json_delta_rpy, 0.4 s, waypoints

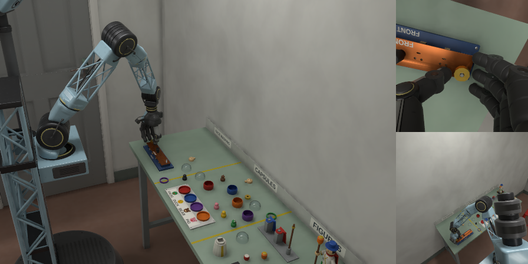R 568 187 56, -1 1 -100, -22 98 1, 34, tips 0 -30 175, 30 25 178, 0 28 178, -30 25 177. Base. Camera 14 -1658 1138, 36 80 -47, 92 -40 2

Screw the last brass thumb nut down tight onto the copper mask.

{"arm": {"position": {"x": 9.0, "y": -20.3, "z": 29.5}, "rotation": {"roll": 1.1, "pitch": -1.6, "yaw": 0.1}, "grip": 0.24, "thumb": {"thumb_x": 0.0, "thumb_y": -1.6, "thumb_z": 1.1}, "index": {"index_x": 0.0, "index_y": 3.8, "index_z": 0.2}, "middle": {"middle_x": 0.0, "middle_y": 0.9, "middle_z": 0.0}, "ring": {"ring_x": 0.0, "ring_y": 4.9, "ring_z": 1.2}}}
